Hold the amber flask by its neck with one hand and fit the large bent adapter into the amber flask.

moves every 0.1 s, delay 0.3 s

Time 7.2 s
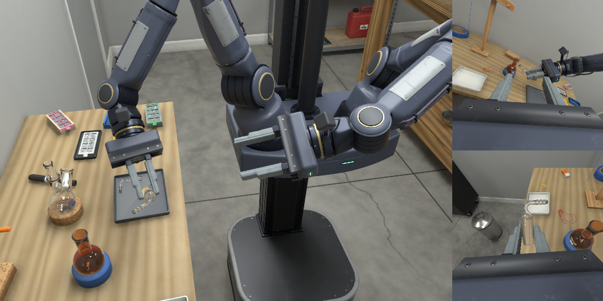C539 R456647391533553422408502462022e476553464 L494620384403525495484457589056e610577426

R509489488492500497500 L465509495500498500500
R506492491495500498500 L478506497
R504495496497500499500 L491501499
R503497499
hold
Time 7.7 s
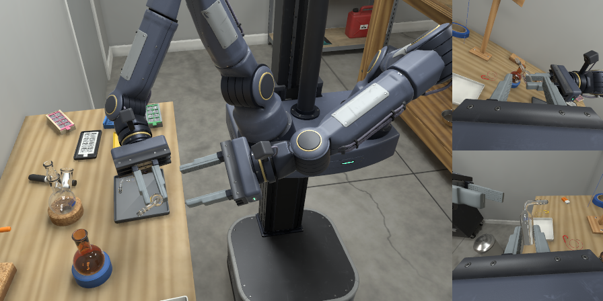C539 R461640381536536414407503462022e474555461 L472628379404526490479456587056e592586422

L501499501
hold
hold
hold
L501498502
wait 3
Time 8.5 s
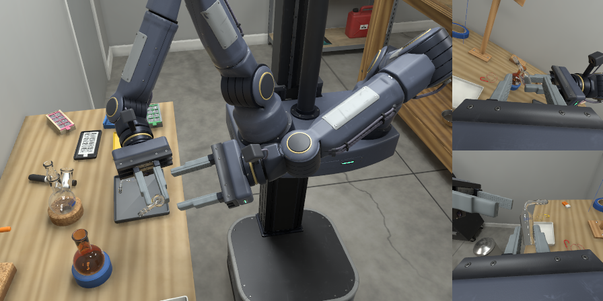C539 R462639380536534413407503462022e474555461 L471629379404525489478456587056e591587422

L498500500503499500500
L494502499506498501500
L489505498510497502500
L486507496513496503500
L484506495515496504500
L484505496514496504500
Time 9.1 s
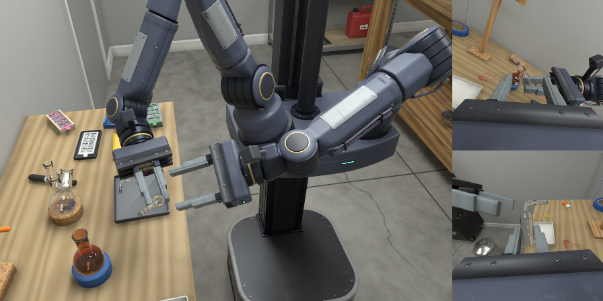C539 R462639380536534413407503462022e474555461 L470629378404525489477452585056e590587422

L488504497511496502500
L493503499507497501500
L497500500503499501500
hold
L501499501
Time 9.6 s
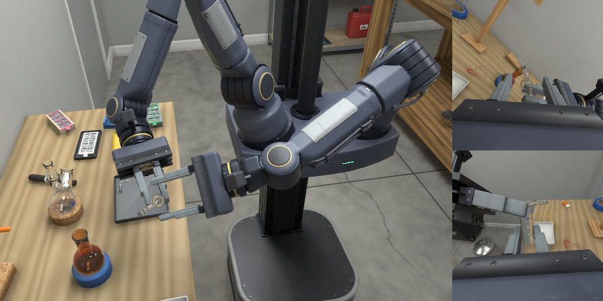C539 R462639380536534413407503462022e474555461 L461633376403523488475432569056e581592422

L501499501500500500460
L501499501500500500460
L501499502500500500460
hold
L501499501500500500460
L501499501500500500464
hold
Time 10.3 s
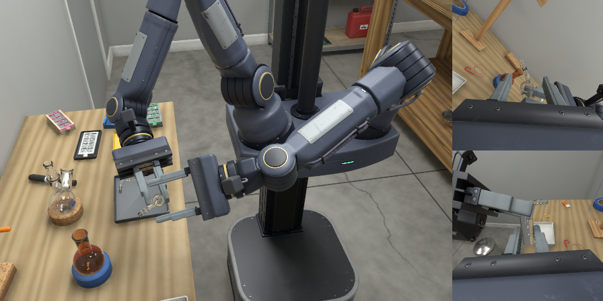C539 R462639380536534413407503462022e474555461 L460633376403523488475429566043e580593422

hold
hold
hold
R501499501500500500520
hold
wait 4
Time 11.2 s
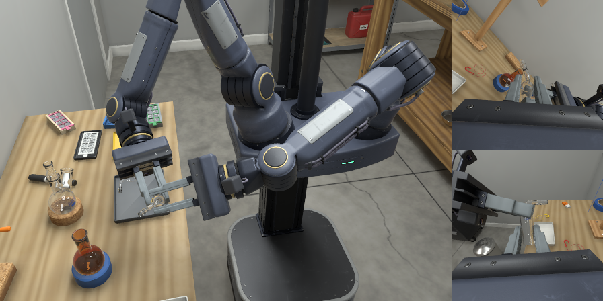C539 R462639380536534413407503462023e474555461 L460633375403523488475429566023e580593422

R499498505
R497495511
R492492519
R487491526500501500500
R478497524499504500522
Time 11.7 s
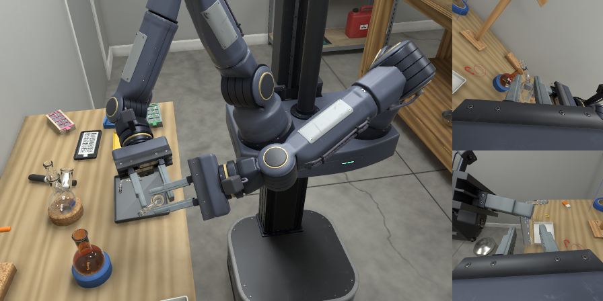C539 R462639381536534413407504462042e474555461 L460633375403523488475429566023e580593422

R467508516498509500500
R459517508498512501500
R455521504498514501500
R454523502498515501500
R454523502498516501500
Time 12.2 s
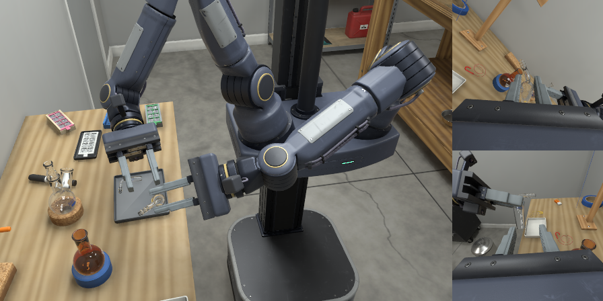C539 R449639391528533410404503471053e472556461 L461633376403523488475429566023e580593422

R459525498498516501500
R469527490498515501500
R480524485498512501500
R490517488498508501500
R496509493499505501500
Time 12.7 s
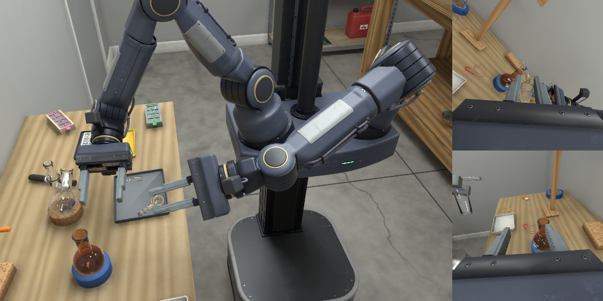C539 R426652390502530405400501498064e460567449 L460633376403523488475429566023e580593422

hold
hold
hold
hold
hold
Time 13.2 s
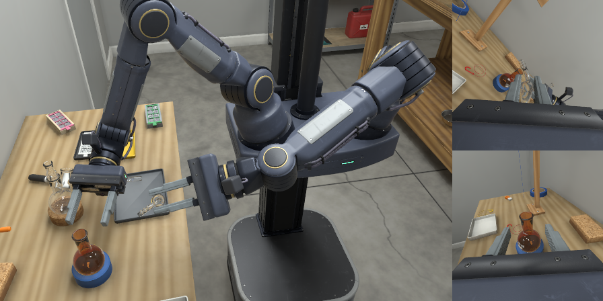C539 R421659386492528404400500508064e457571445 L460633375403523488475429566023e580593422

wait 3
R501501495
R501505490
R500508484
R499508481
R500507480
R499506482
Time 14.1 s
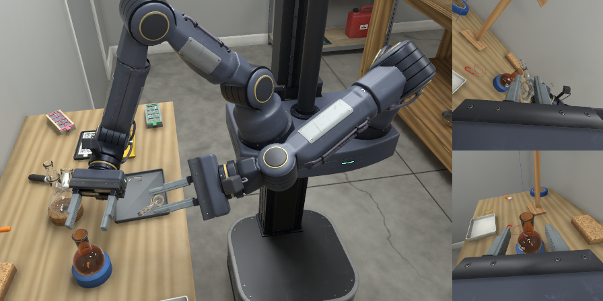C539 R421661383492528404400500508064e457572444 L460633375403523488475429566023e580593422

R500504485
R500502488
R500501494
hold
hold
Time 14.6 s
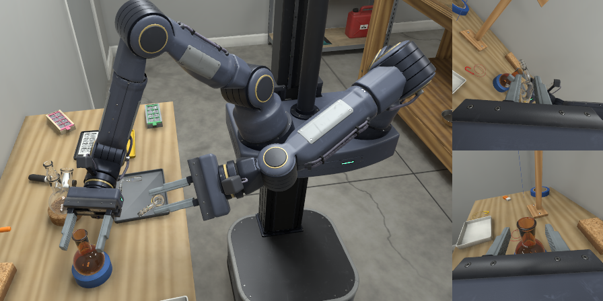C539 R421665372492528404400500508064e456576438 L460633375403523488475429566023e580593422

R501498502500500500460
R501498501500500500460
R501499501500500500460
R501499501500500500460
R501499501500500500460
R501499501500500500469
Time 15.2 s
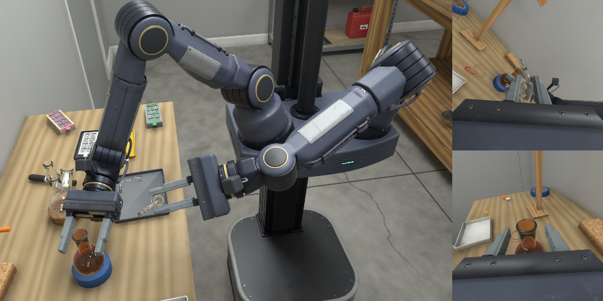C539 R421665371492528404400500508060e456577438 L460633375403523488475429566023e580593422

hold
hold
hold
hold
R501495502 L498498503497501500500
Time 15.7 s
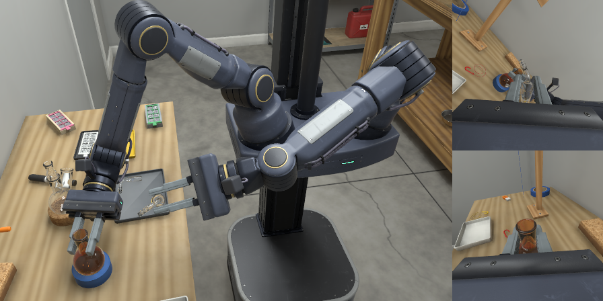C539 R421665371492528404400500508026e456577438 L460633375403523488475429566023e580593422

R501490502499499500500 L495496504494501499500
R501483501499497500500 L491494507490502498500
R503480502500496500500 L488493508488504497500
R509479505500494500500 L486493509486505497500
R517483509500493500500 L484491510485504497500
R523489511500492500500 L484491510484504496500
R527495513500491500500 L484491510483505496500
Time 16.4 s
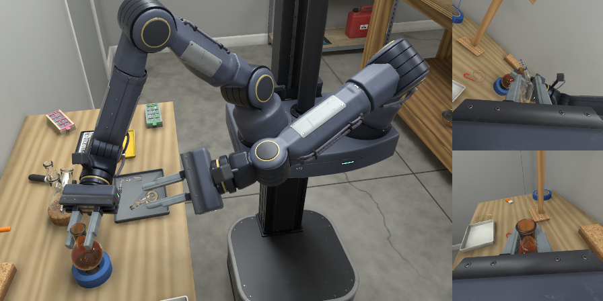C539 R421658372496528404400500504026e458572442 L456631378404525489476441577023e575592425

R528498514499490500500 L483492510483505496500
R527499514499491500500 L484493510484505497500
R524499513500492500500 L484495510484505497500
R521499511500493500500 L485499509484505496500
R515499508500495500500 L487504508485504496500
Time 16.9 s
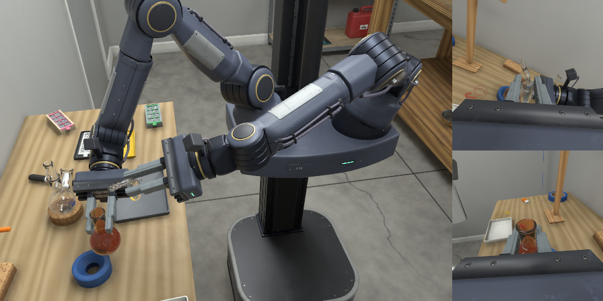C539 R434655378511528405401500488026e460568446 L446627383405528490481469593023e566591430

R511499506500497500500 L490509507487503497500
L493508506490503498500
L496505505493502499500
hold
hold
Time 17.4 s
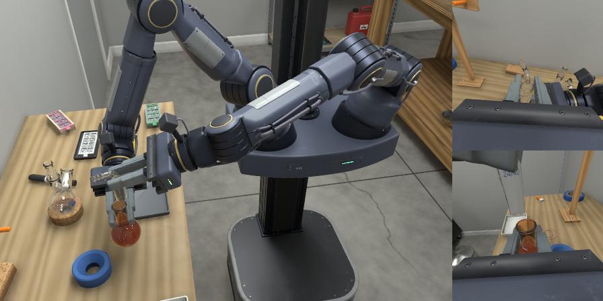C539 R442655382520528406402500479026e461567447 L439629386406531489487495599023e560594433

L501499500500500500500
L501499501
L501500502
L502502502
L502506502
